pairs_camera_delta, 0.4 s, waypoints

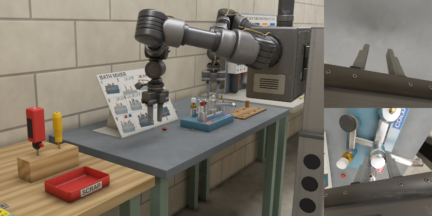R 246 -59 1792, -1 98 22, 99 4 -15, 33. L -28 48 1515, -1 97 23, 71 -15 68, 39. Base. Camera 1304, 1 -98 -22

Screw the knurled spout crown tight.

R: position x=-2 y=+0 z=-2 rotation rx=+0.0 ry=+0.7 rz=+0.2 grip=+15 | L: position x=+10 y=-7 z=+29 rotation rx=-0.4 ry=+0.9 rz=+0.0 | base forward=+0 left=+0 turn_left=+0.0
